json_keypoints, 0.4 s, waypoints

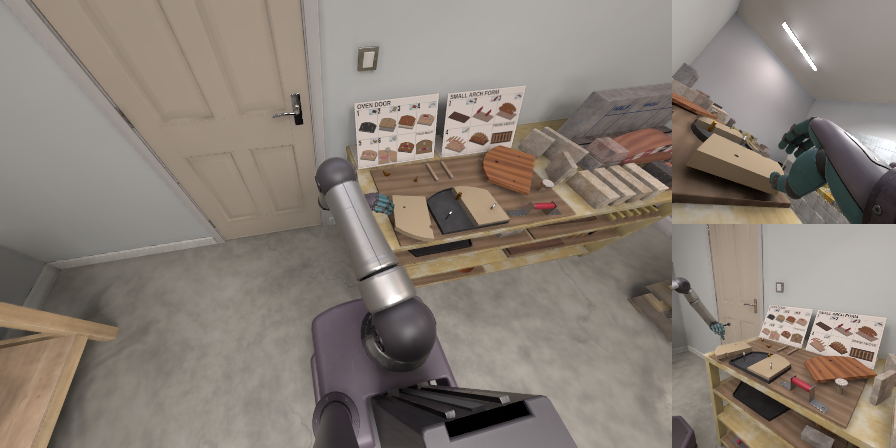R 513 -165 881, -26 -79 -55, -27 -49 83, 37, tips 15 21 124, 21 73 125, 4 73 125, -13 73 121, -27 75 109. Base. Camera 13 141 1586, 55 -11 -83, -20 -98 0
{"arm": {"points": [544.0, -70.1, 946.9, 520.9, -151.7, 857.3, 505.6, -179.3, 904.4], "thumb": [14.9, 21.1, 124.1], "index": [21.1, 72.5, 125.2], "middle": [4.2, 72.9, 125.1], "ring": [-12.5, 73.1, 121.4], "little": [-27.4, 75.3, 109.1]}, "base": [0.0, 0.0, 0.000]}

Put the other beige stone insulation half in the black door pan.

{"arm": {"points": [551.9, -99.4, 933.5, 528.4, -188.8, 852.0, 521.9, -214.6, 901.7], "thumb": [14.5, 20.9, 123.8], "index": [21.1, 72.7, 125.2], "middle": [4.1, 73.1, 125.2], "ring": [-12.5, 73.0, 121.4], "little": [-27.4, 75.1, 109.1]}, "base": [0.1, -0.1, 0.000]}
